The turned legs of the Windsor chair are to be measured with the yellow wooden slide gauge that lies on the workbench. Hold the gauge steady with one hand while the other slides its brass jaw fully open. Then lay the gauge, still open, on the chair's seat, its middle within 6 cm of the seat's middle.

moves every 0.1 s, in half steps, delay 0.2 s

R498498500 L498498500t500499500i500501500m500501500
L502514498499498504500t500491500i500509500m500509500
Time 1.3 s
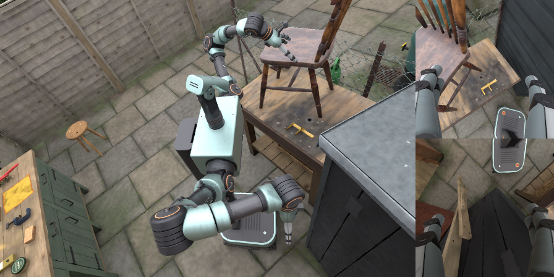C550 R510712316500600500516500599126t500425646i512574647m488574647e436638294 L550672496565575508503508400126t500575645i512426647m488426647e459664538

L511540496500496510500t500488500i500512500m500512500
L520568494498494518500t500489500i500511500m500511500
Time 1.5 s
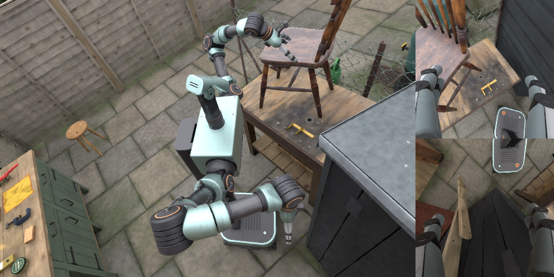C550 R510712316500600500516500599126t500425646i512574647m488574647e436638294 L550672496565575509503508400126t500574646i512427647m488427647e459664538

R500500500 L524588491497492522500t500491500i500511500m500511500
L529604490497490524500t500493500i500511500m500511500
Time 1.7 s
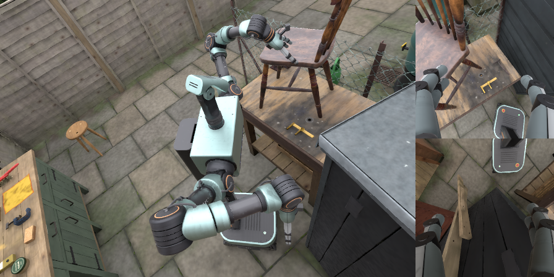C550 R510712316500600500516500599126t500425646i512574647m488574647e436638294 L552678496561578509505508400113t500566646i512436647m488436647e462665539

L529612490497488522500t500494500i500511500m500511500
L527618489496488520500t500494500i500511500m500511500
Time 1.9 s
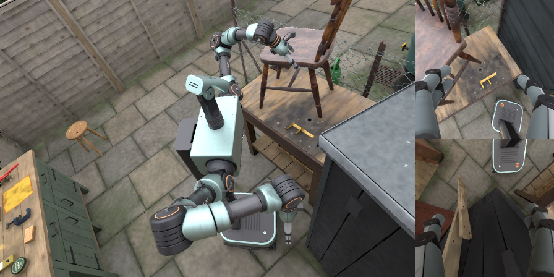C550 R510712316500600500516500599126t500425646i512574647m488574647e436638294 L554685495556582510506508400106t500562646i512439647m488439647e469668541

L524618491497488516500t500494500i500511500m500511500e588612508
L523614488497488514500t500493500i500511500m500511500
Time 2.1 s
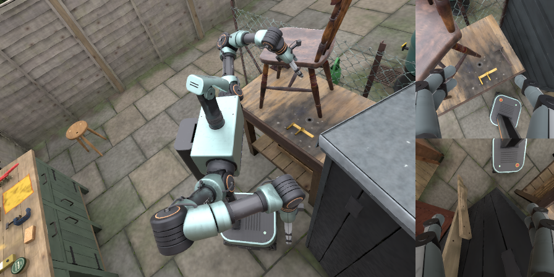C550 R510712316500600500516500599126t500425646i512574647m488574647e436638294 L558701494546588511511507401092t500557646i512448647m488448647e477672542

Re500500500 L519614488498488510500t500492500i500512500m500512500e525530497
L513606488497490505500t500491500i500510500m500510500e511504498
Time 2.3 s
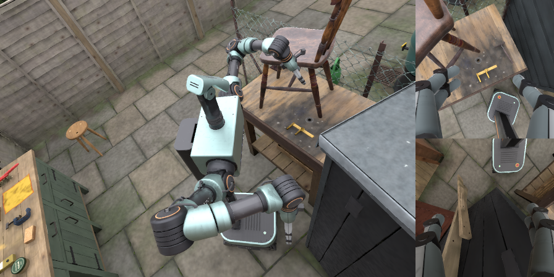C550 R510712316500600500516500599126t500425646i512574647m488574647e436638294 L561713493541590512515506401083t500554646i512454647m488454647e487684543

L510608490495490503500t500491500i500505500m500505500e511512498
L509598496496490501500t500491500i500503500m500503500e515542497
